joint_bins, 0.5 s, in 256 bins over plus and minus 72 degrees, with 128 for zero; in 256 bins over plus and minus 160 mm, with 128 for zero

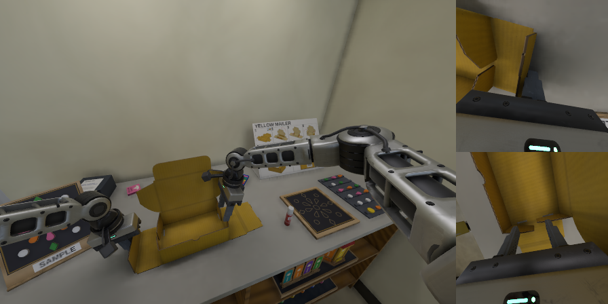R joints 93 36 -111 87 -76 61 -44, 490 -138 854, 0 23 -97, 100 -1 -1, 53. L joints 90 35 -117 84 98 -55 48, 493 165 795, 4 -17 -99, -3 99 -17, 0. Torso joints 386. Base. Camera 124 -29 1289, 84 -29 -46, -32 -95 0

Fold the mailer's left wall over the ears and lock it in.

128 128 128 128 128 128 128 122 124 143 140 133 145 137 108 0 126 128 128 128
